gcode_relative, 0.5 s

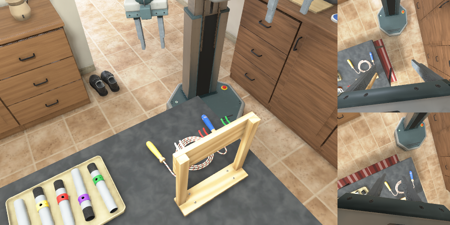R 393 -486 362, 0 8 -100, 37 92 7, 56. L 520 -56 446, 0 0 -100, 0 100 0, 128. Camera 1127 -698 881, -61 22 -76, 36 93 -2

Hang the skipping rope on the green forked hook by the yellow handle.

T1 G91 G1 X35.5 Y-15.8 Z-63.9 A5.9 B2.4 C-32.0 S56.1
